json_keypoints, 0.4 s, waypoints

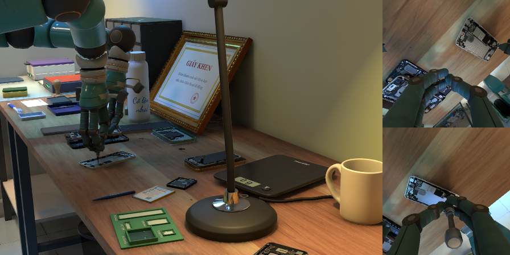R 500 -90 55, 1 0 -100, -70 -72 0, 3, tips 0 -9 145, 12 9 146, -12 13 145. L 562 49 57, -29 -12 -95, -70 -65 29, 0, tips 0 6 145, 12 -4 146, -12 -3 146. Base. Camera 172 -1256 391, 43 87 -25, 90 -45 -2
{"right": {"points": [499.4, -89.8, 175.3, 508.3, -81.4, 55.4, 492.0, -98.2, 55.3], "thumb": [0.0, -9.5, 145.0], "index": [11.5, 9.0, 145.8], "middle": [-11.5, 13.0, 145.5]}, "left": {"points": [596.5, 62.5, 170.8, 555.3, 42.1, 59.5, 569.3, 55.2, 53.7], "thumb": [0.0, 5.7, 145.1], "index": [11.5, -3.9, 146.2], "middle": [-11.5, -3.2, 146.3]}, "base": [0.0, 0.0, 0.000]}

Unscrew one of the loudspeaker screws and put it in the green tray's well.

{"right": {"points": [499.3, -90.0, 172.6, 506.9, -82.9, 52.7, 493.0, -97.2, 52.6], "thumb": [0.0, 11.0, 134.5], "index": [11.5, -1.4, 141.8], "middle": [-11.5, -8.4, 135.5]}, "left": {"points": [596.5, 62.5, 170.2, 555.2, 42.1, 58.9, 569.1, 55.1, 53.2], "thumb": [0.0, 3.9, 144.4], "index": [11.5, -2.4, 145.4], "middle": [-11.5, -1.6, 145.9]}, "base": [0.2, 0.0, 0.000]}
